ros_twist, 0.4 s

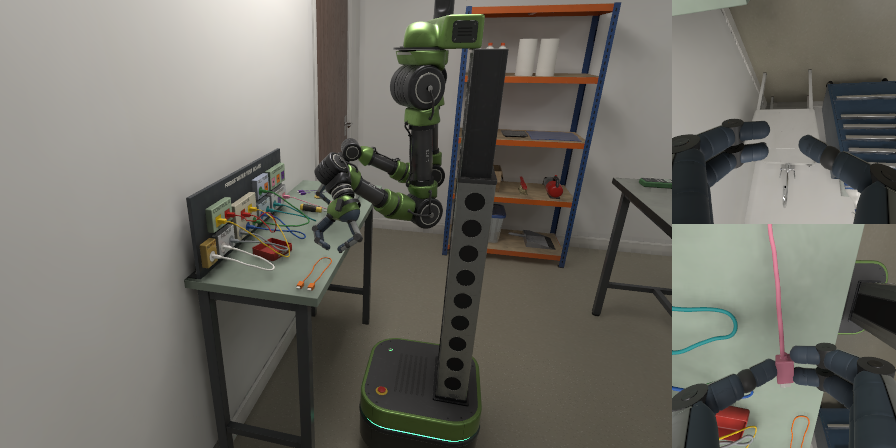R 410 -74 962, -1 11 -99, -99 -10 0, 11, tips 0 -14 128, 12 14 130, -12 14 130. L 251 517 1050, 13 58 -80, -98 21 -1, 26, tips 0 22 130, 12 -21 130, -12 -21 130. Base. Camera -20 1518 1544, 23 -90 -37, -97 -25 0

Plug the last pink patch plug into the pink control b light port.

right_twist: {linear: {x: 0.152, y: -0.042, z: 0.077}, angular: {x: 0.01, y: 0.05, z: -1.31}}
right_gripper: {position: 0.000}
right_thumb: {thumb_x: 0.000, thumb_y: 0.000, thumb_z: 0.000}
right_index: {index_x: 0.000, index_y: 0.000, index_z: 0.000}
right_middle: {middle_x: 0.000, middle_y: 0.000, middle_z: 0.000}
left_twist: {linear: {x: 0.001, y: 0.000, z: 0.000}, angular: {x: 0.00, y: 0.00, z: 0.00}}
left_gripper: {position: 0.027}
left_thumb: {thumb_x: 0.000, thumb_y: 0.000, thumb_z: 0.000}
left_index: {index_x: 0.000, index_y: 0.000, index_z: 0.000}
left_middle: {middle_x: 0.000, middle_y: 0.000, middle_z: 0.000}
cmd_vel: {linear: {x: 0.000, y: 0.000}, angular: {z: 0.000}}
